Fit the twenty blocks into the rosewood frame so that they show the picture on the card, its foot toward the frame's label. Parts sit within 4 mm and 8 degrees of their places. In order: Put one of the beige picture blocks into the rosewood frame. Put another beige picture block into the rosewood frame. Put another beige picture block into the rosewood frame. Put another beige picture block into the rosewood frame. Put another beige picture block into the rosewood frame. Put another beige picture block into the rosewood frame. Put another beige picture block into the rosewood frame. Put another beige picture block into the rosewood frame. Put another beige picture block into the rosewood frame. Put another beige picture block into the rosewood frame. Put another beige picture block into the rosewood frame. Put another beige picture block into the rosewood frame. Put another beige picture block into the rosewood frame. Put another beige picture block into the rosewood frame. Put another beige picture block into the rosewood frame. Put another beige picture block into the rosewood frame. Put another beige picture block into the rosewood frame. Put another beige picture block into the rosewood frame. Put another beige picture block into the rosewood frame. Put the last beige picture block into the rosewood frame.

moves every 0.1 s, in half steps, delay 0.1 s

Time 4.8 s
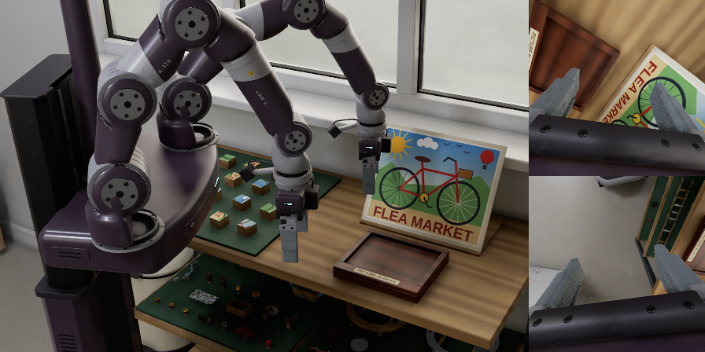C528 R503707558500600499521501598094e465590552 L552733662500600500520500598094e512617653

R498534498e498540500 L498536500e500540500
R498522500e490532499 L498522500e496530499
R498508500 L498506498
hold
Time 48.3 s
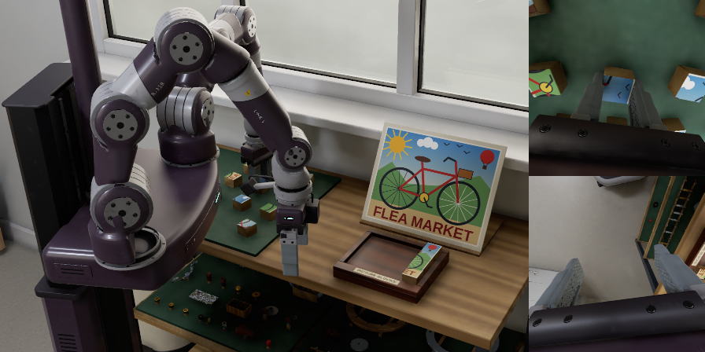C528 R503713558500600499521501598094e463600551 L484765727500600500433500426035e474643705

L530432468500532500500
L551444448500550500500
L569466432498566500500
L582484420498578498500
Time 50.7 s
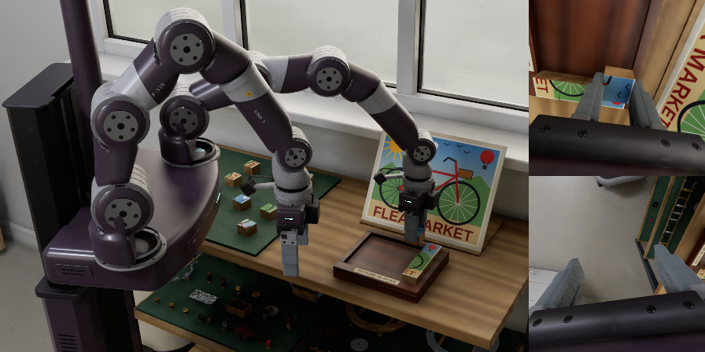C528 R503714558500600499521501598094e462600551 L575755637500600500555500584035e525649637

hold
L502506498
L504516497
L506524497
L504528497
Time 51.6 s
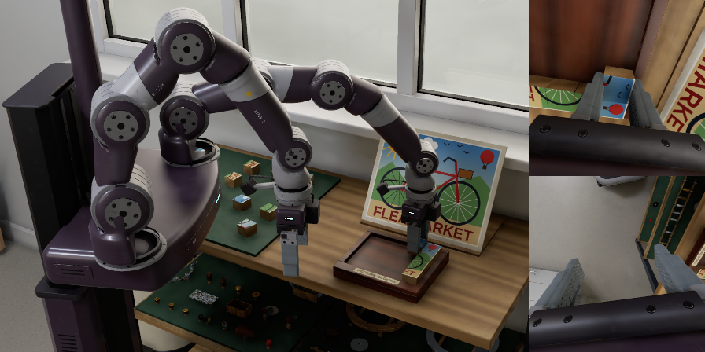C528 R503714558500600499521500598094e462600551 L577763637500600500555500584035e526657637

hold
L500500500500500500500
hold
hold
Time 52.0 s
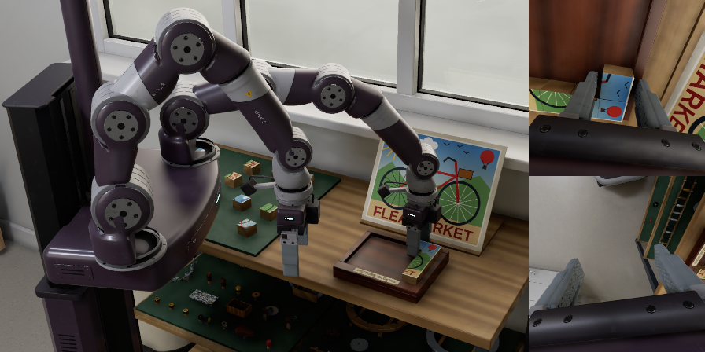C528 R503714558500600499521500598094e462600551 L578764637500600500555500583050e527659637

hold
hold
L498484498
L496468501
L485454506500496500500
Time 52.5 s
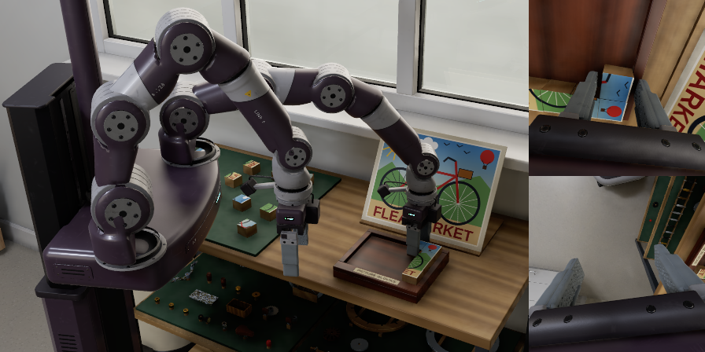C528 R503714558500600499521501598094e462600551 L578763637500600500555500583050e526658637

L470450516500492500506
L446464532500486500500
L422484547500478502500
L403494560500470502500
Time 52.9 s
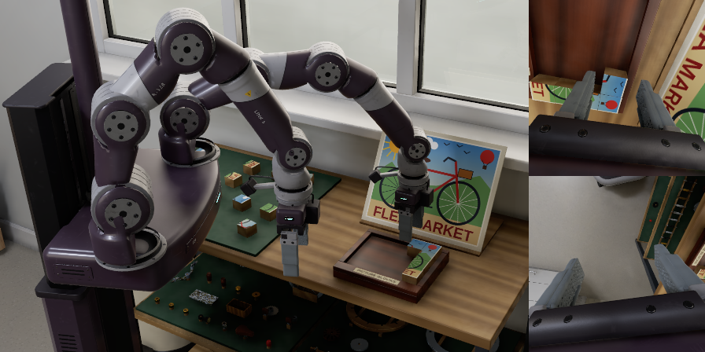C528 R503714558500600500521500598094e462600551 L571754641501600500550500587056e523646640

Re500500500 L392498568500464500500e474448548
L387498570500458502500
L385498571500454502500
L384498569500454502500
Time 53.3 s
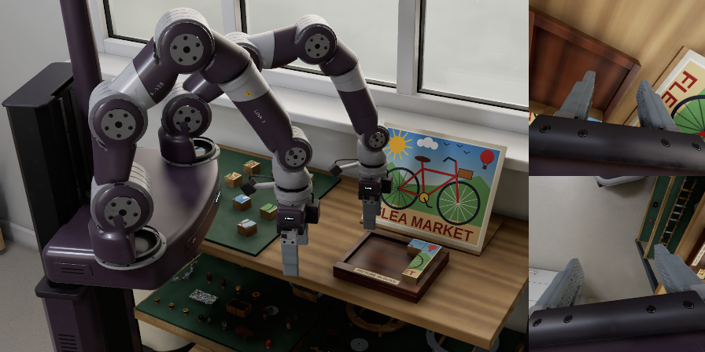C528 R503713558500600500521500598094e462600551 L549754656501600500525500597056e517634650

R498498498 L386498569500454502500
L387498570500452502500
L387498570502452502500
L387498570502452502500
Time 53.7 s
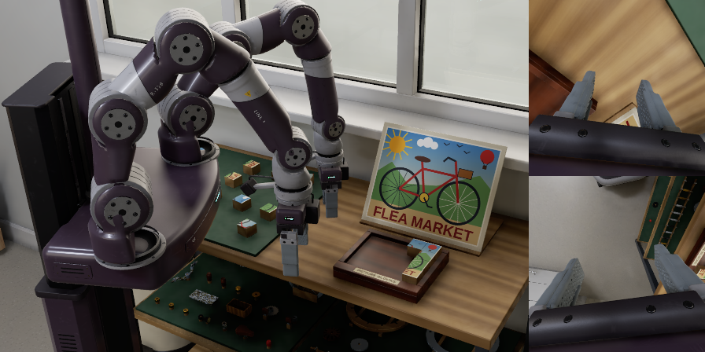C528 R503713558500600500521500598094e462600551 L525754671501600499490501600056e508629665

Re502500500 L386498569500452502500e431496570
Re504500499 L388502568500454502500e412502563
Re504500499 L391504570500454500500e400508552
L391506570500456500500
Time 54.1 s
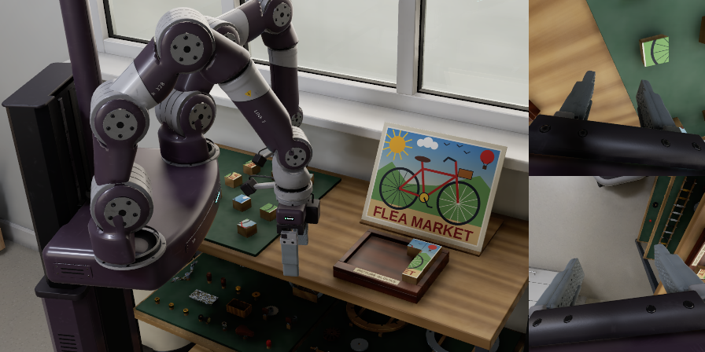C528 R503714558500600500521500598094e463600551 L501754687500600500456500590056e493628680

L392508568500462500500
L405510560500472500500
L426508549500480500500
L452504535500486500500
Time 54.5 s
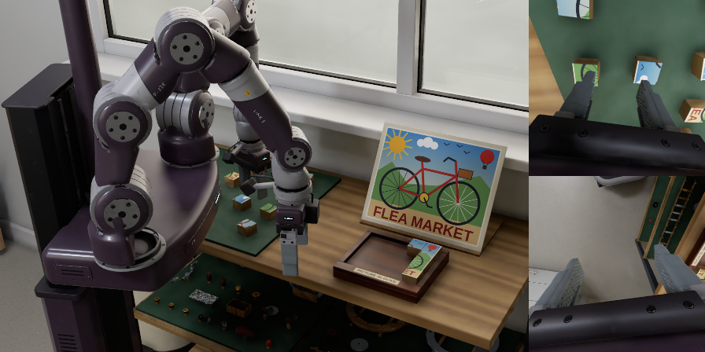C528 R503713558500600500521500598094e463600551 L478757702500600500433500574056e474630693

L473500520500492500500
L487498510
hold
hold
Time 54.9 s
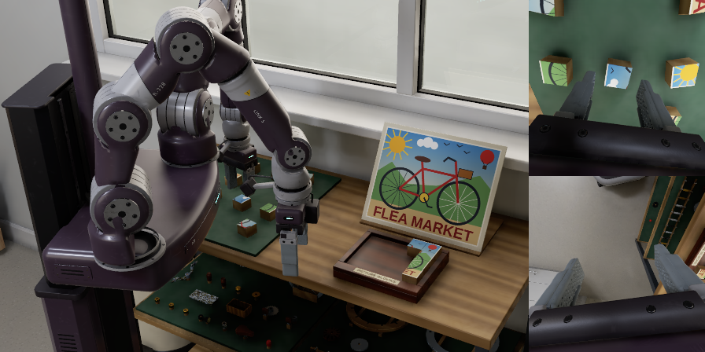C528 R503713558500600499521500598094e463600551 L470758707500600500428500569056e467631696

hold
L500516500
Re498500500 L500532500e508532531
L498540500e509538537
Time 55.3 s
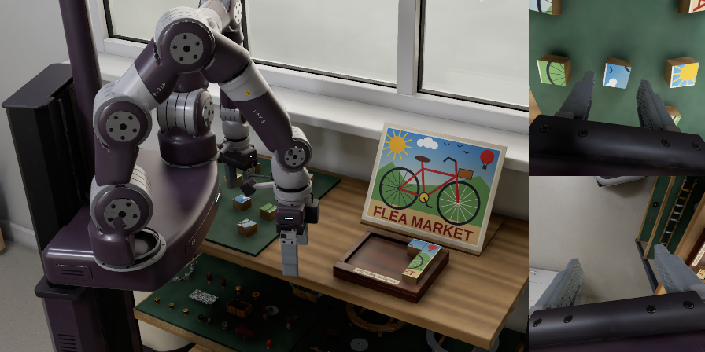C528 R503713558500600499521500598094e463600551 L470759707500600500428500569056e467633697

L498538498500498500494e506536525
L500522498e502524512
L500506498502500500479e500508502
Le498502500
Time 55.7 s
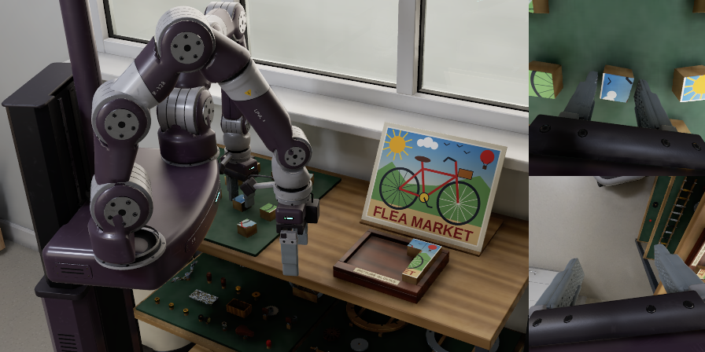C528 R503713558500600499521501598094e463600551 L471767707500600499427500569050e469640703

hold
hold
L500496498500500500492
L502486498
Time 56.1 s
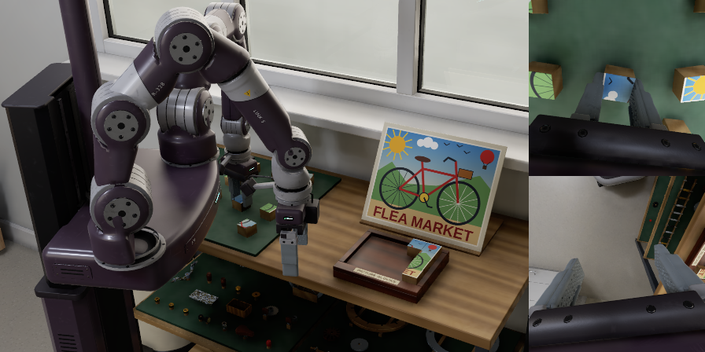C528 R503713558500600499521501598094e463600551 L470767707500600500428500569035e469640703

L505470493500498500500
L520446483500492500500
Re498500500 L538432470500484500500e534436467
L565444457500474500500
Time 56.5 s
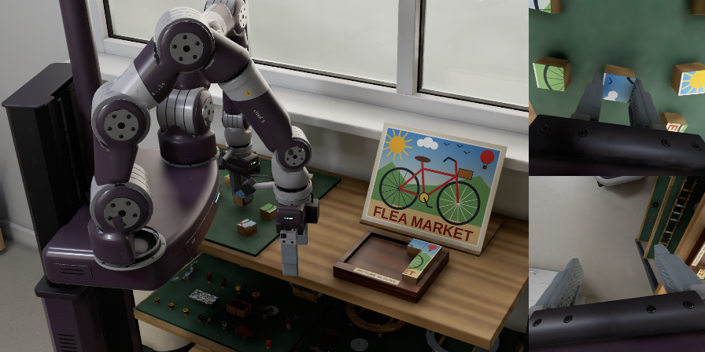C528 R503713558500600499521501598094e463600551 L473761706500600500426500567035e470633699

L585466444498464500500
L600484433498454500500
L608490434500446498500
L612492434500440498500
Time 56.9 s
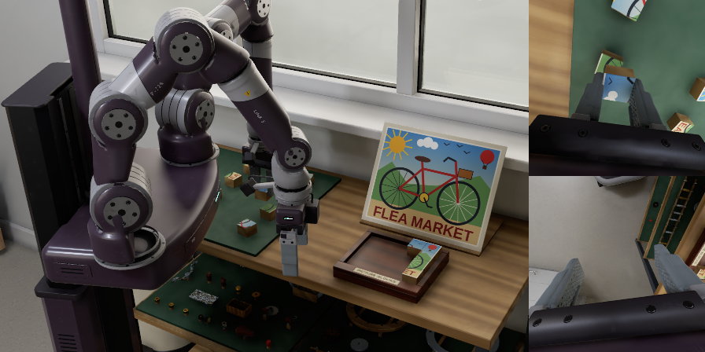C528 R503713558500600499521501598094e463600551 L490753693499600501411499545035e486626688

L608494436500440498500
L584496452500452498500
L562494465497466496500
L550494471497472496500
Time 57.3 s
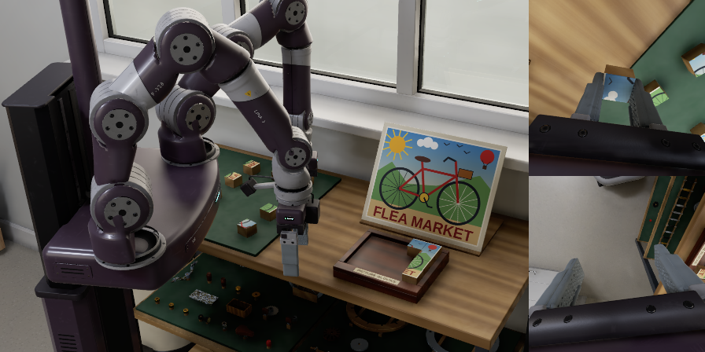C528 R503714558500600499521501598094e463600551 L511753679499600501400499505035e505626675

L544496472500474498500
L546496471500474500500
Re504500499 L569496458500462502500e529506449
L599498442500444502500e528516427
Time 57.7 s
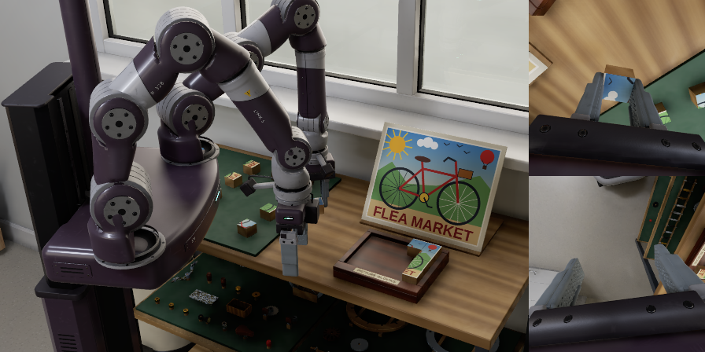C528 R503713558500600499521501598094e463599551 L521752673501600500401501484035e511626668

Re494504499 L619492427503428504500e518508441
L630488419504424501500
L616502421502438500500
L607506428500448498500
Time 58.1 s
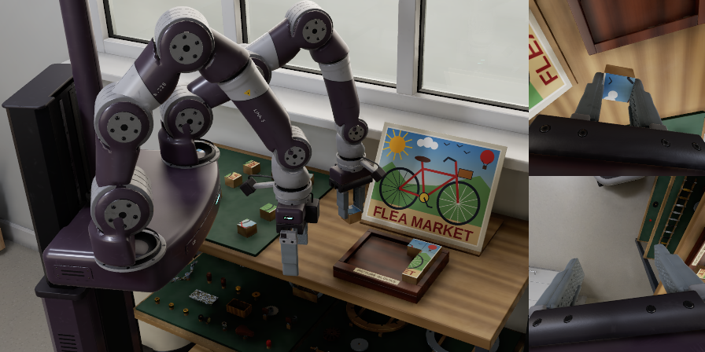C528 R503713558500600499521501598094e463600551 L543752659499600501418500443035e517630653

L594504438500458498500
L577504447500468498500
L553504462499478496500
L531502477499488496500
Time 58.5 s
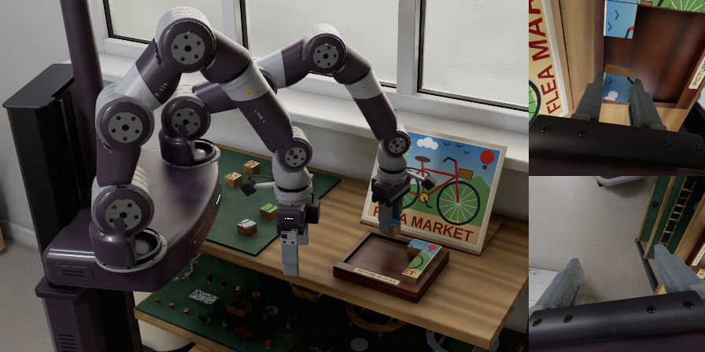C528 R503713558500600499521501598094e463600551 L564754645498600501441500420035e523640642

L513500490
hold
hold
L500508500500498500500
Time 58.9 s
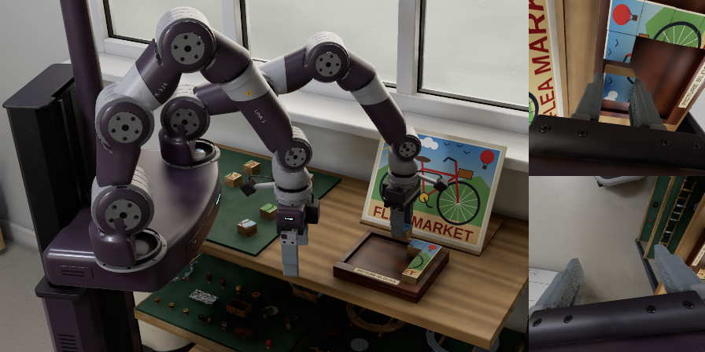C528 R503713558500600499521500598094e463600551 L568754642500600500445500417035e524642640

L500518500
L502526500
L502528500
L504524501
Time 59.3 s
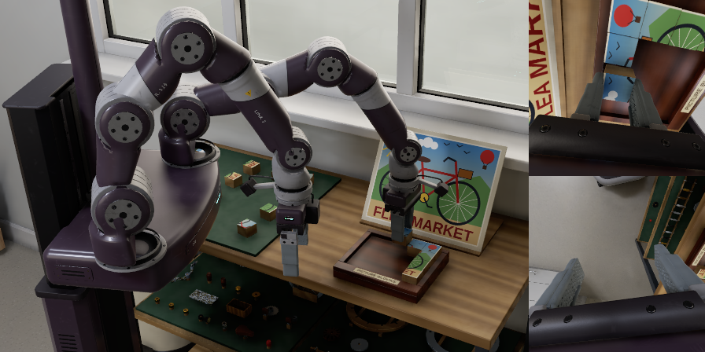C528 R503713558500600499521500598094e463600551 L569758642499600500446500416035e525646640

L502520502
L502514502
L502508500500500498515
L502502500
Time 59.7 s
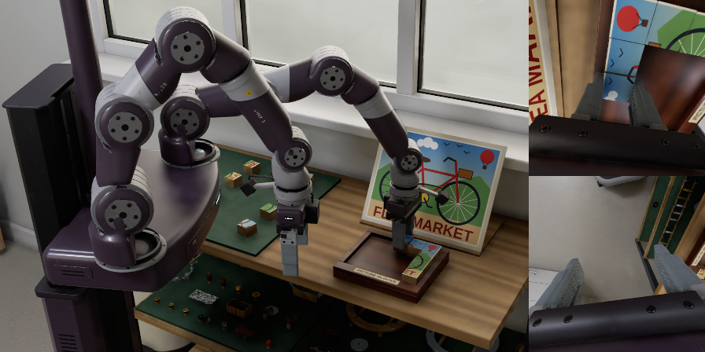C528 R503713558500600499521501598094e463600551 L569763643500600500446500416035e526651641

L500498500500500500500
hold
L498498498
hold
hold
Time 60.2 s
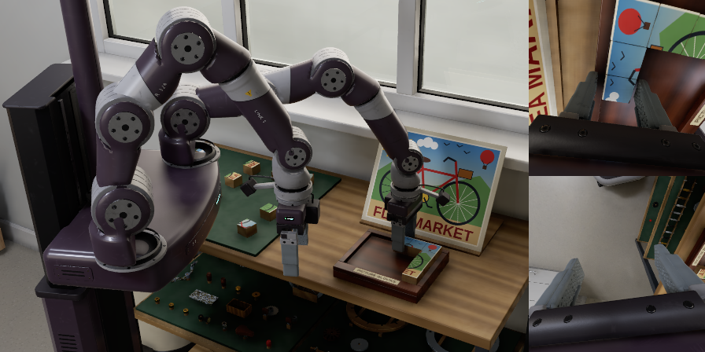C528 R503713558500600499521501598094e463600551 L570764642500600500446500416050e527651641

hold
L498484500
L494470503
L485456510500502500500
L469452521500506500506
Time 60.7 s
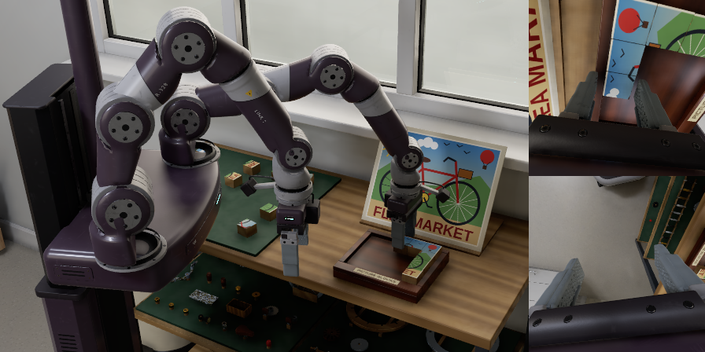C528 R503714558500600499521501598094e463600551 L570761643500600500446500416050e526648641

L445466540500514500500
L424486561500520500500
L410494575500526502500
L401496583500532502500
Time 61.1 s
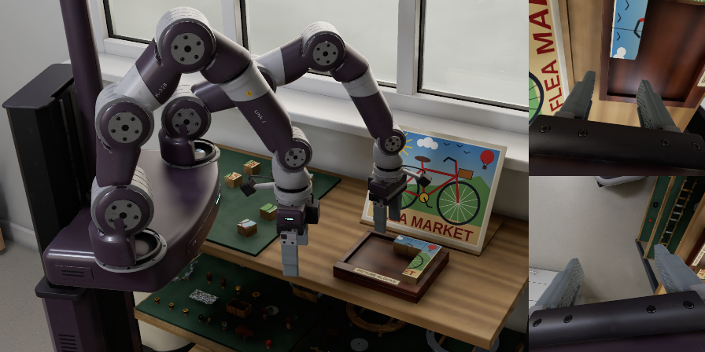C528 R503714558500600500521500598094e463600551 L559754652501600500438500422056e522637647

L401498585500538502500
L401498587500542502500
L403498588500542502500
L404498590500542500500
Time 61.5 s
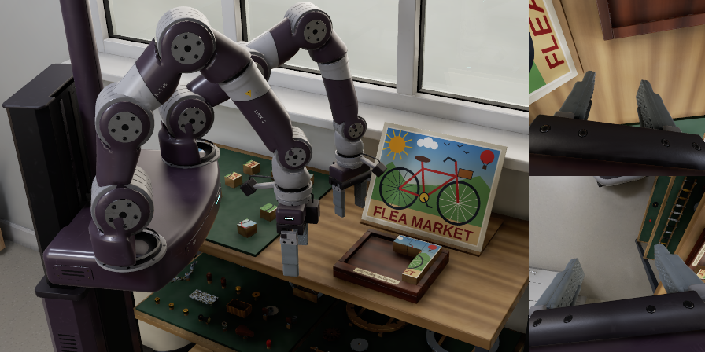C528 R503713558500600500521500598094e463600551 L538754671500600500419500442056e515631663

L406498592500542500500
L406500594502542502500
L408500594502542502500
L410498593500542502500
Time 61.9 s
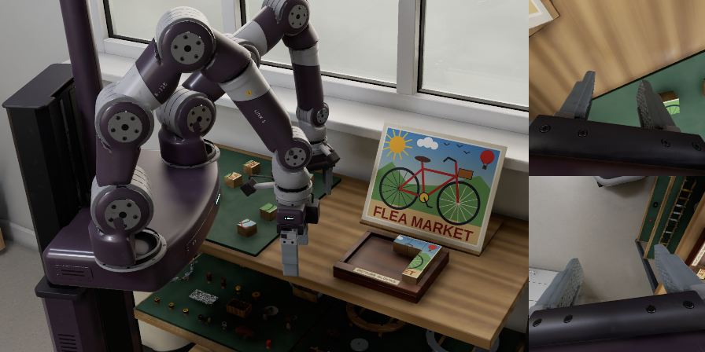C528 R503713558500600500521500598094e463600551 L518754692501600500404501471056e503629681

L413498597500544502500
L413498599502544500500
L414498603502542500500
L416500603502542502500
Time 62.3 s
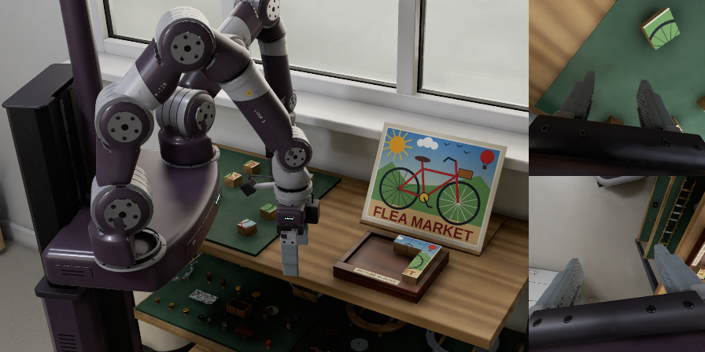C528 R503713558500600500521500598094e463600551 L499754713501600499400501504056e487629696

L417500603502542502500
L418500604502542502500
L420500608502542502500
L423502610502542502500
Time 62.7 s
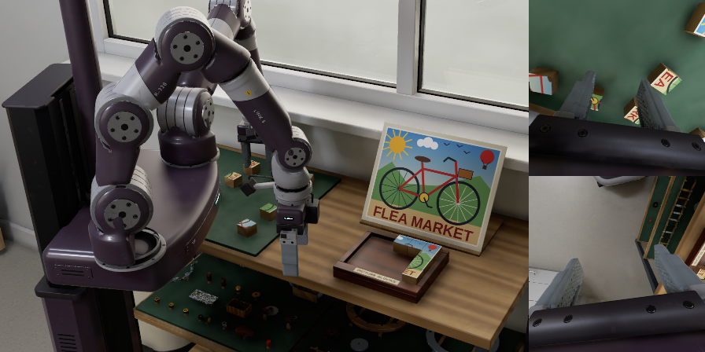C528 R503713558500600500521500598094e463600551 L481754736501600499406501535056e470634707

L423502610502538502500
L426504607502534502500
L435504598502526502500
L445504582502520502500
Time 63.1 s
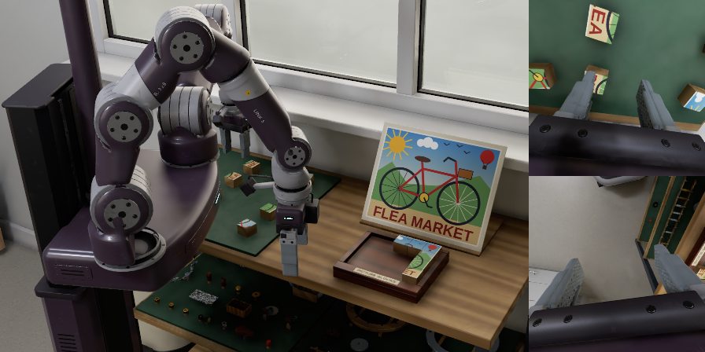C528 R503713558500600500521500598094e463600551 L464755760501600499420501560056e458645714

L463502556502512500500
L480500531502506500500
L492500515
hold
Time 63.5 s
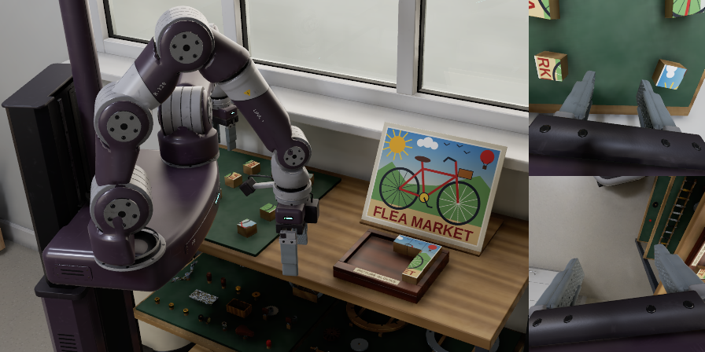C528 R503713558500600499521500598094e463600551 L456756773501600499427501568056e452657717

hold
hold
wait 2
L501498496
hold
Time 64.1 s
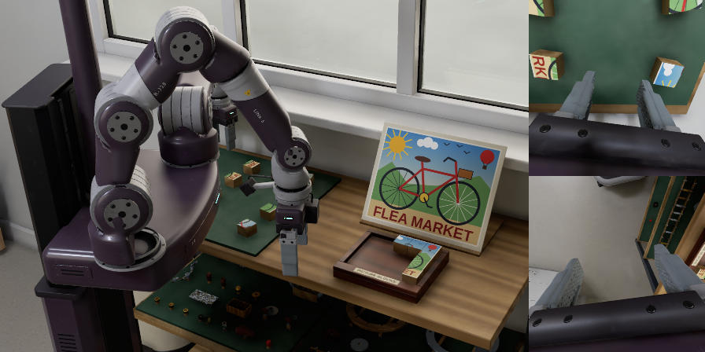C528 R503713558500600499521501598094e463600551 L456756773500600500427500568056e452658717

hold
hold
B496502500
B485507500
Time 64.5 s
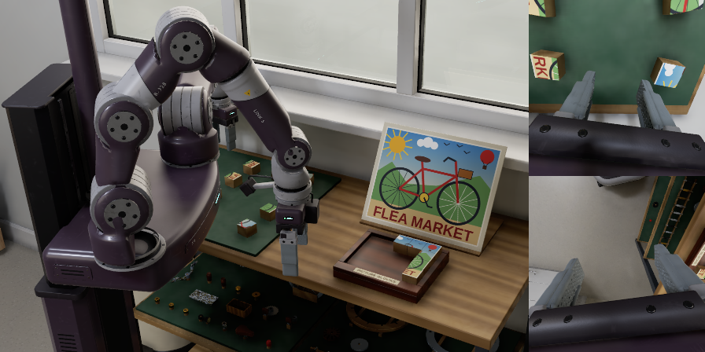C528 R503713558500600499521501598094e463600551 L456756773500600500427500568056e452657717

B471513500
B463516500
B463516500
B472513500
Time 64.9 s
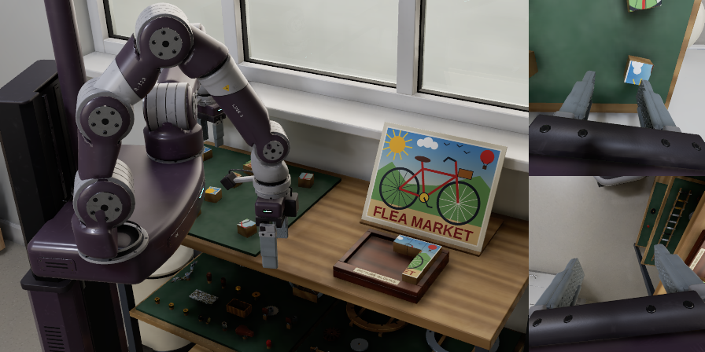C528 R491713567500600499521501598094e453599558 L444756782500600500427500568056e442658724

B486506500
hold
hold
hold
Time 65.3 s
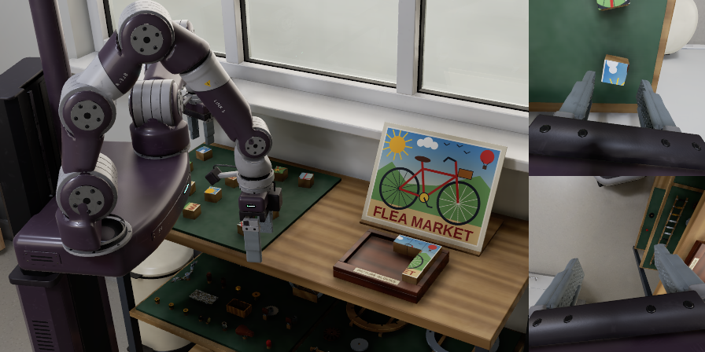C528 R487714569500600500521500598094e447600563 L440756785500600500427500568056e436657729

hold
hold
hold
hold
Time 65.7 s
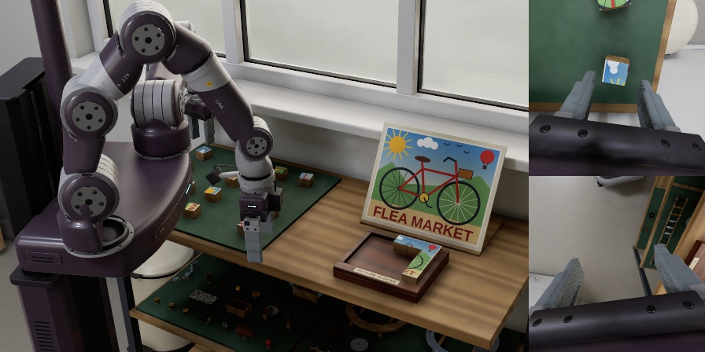C528 R486713570500600499521501598094e447600563 L439756785500600500427500568056e436657729

hold
hold
L497518496
L497538496500502500500
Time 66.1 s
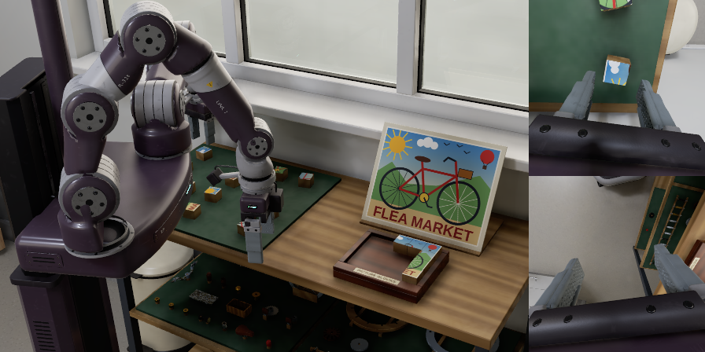C528 R487713569500600499521500598094e447600563 L439756785500600500427500568056e436657729

L497546494
L499542496500502500494
L499526496
L499508496502500500479
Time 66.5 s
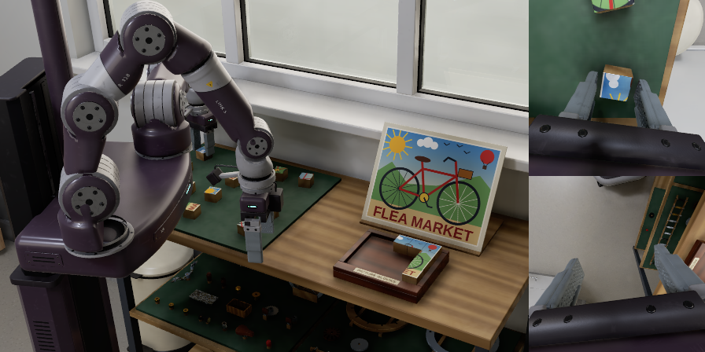C528 R487713570500600499521501598094e447600563 L439766784500600499428501569050e436665729

L500500498
hold
hold
L500496498500500500492
L501486496
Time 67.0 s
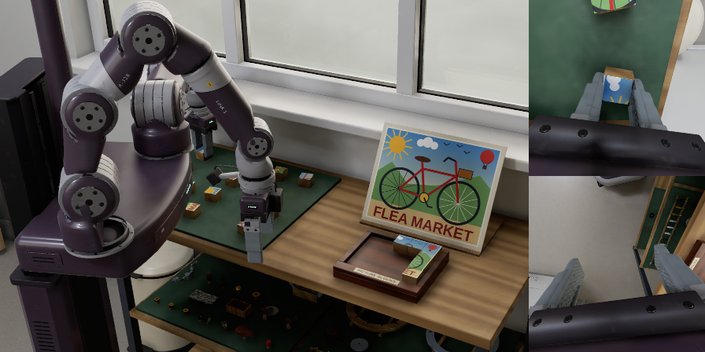C528 R487713569500600499521501598094e447600563 L439767784500600500428500569035e436666729

L507470491500498500500
L522446471500494500500
L541432450500490500500
L564444424498484500500
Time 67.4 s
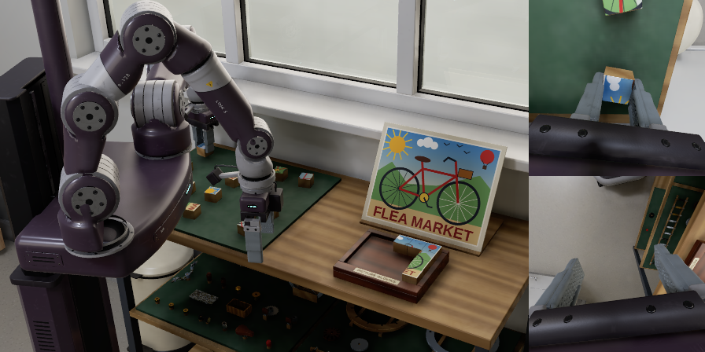C528 R487713570500600499521501598094e447600563 L441761782500600501426500568035e437657729

L580468408498478500500
L585484401498470500500
L587492399498464498500
L587498399498462498500
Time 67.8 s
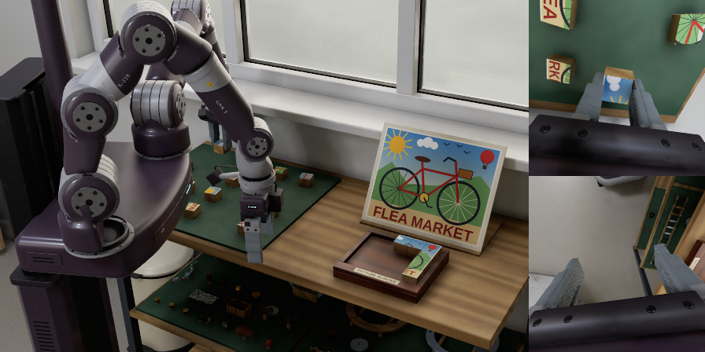C528 R487713569500600499521501598094e447600563 L458753764500600501416499554035e448639722

L586498397498460500500
L585498399498458500500
L587498399498458498500
L587498399500458498500
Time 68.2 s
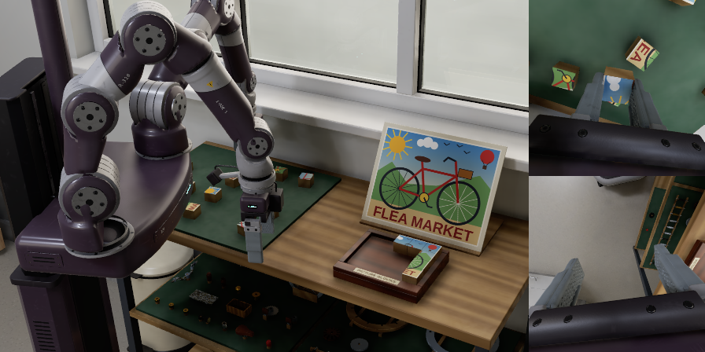C528 R487713569500600499521501598094e447600563 L477753742499600501404499526035e463632714

L587498399500458498500
L587498401498458498500
L587498399498458498500
L585498399500458498500
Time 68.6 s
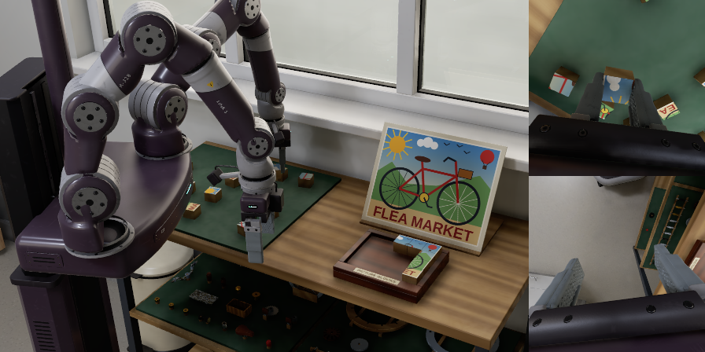C528 R487713569500600499521501598094e447600563 L496753720499600501400499495035e479630701

L587498401500458498500
L587498401498458498500
L587500399498458498500
L587500401500458498500
